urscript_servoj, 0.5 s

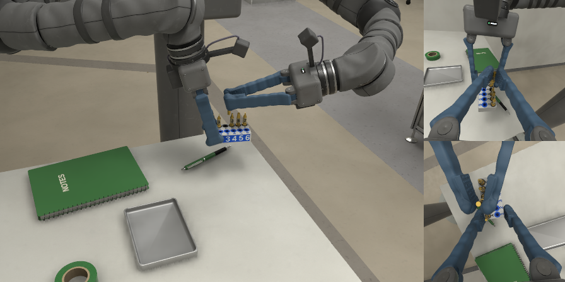R joints 75 30 -73 101 -130 105 -49, 525 -46 108, 3 26 -96, 99 -12 0, 39. L joints 63 35 -67 83 -64 78 -101, 520 -7 169, -28 -92 -27, -96 29 0, 5. Camera 1191 -240 552, -79 23 -56, 27 96 2
servoj([1.3061, 0.5305, -1.2690, 1.7548, -2.2706, 1.8357, -0.8518]) # right
rq_move(175) # right
servoj([1.0919, 0.6097, -1.1701, 1.4485, -1.1150, 1.3630, -1.7658]) # left
rq_move(244) # left

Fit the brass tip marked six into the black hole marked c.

servoj([1.2934, 0.5371, -1.2572, 1.7857, -2.2994, 1.8364, -0.7491]) # right
rq_move(194) # right
servoj([1.0114, 0.6436, -1.1511, 1.5280, -1.1122, 1.2122, -1.6952]) # left
rq_move(254) # left
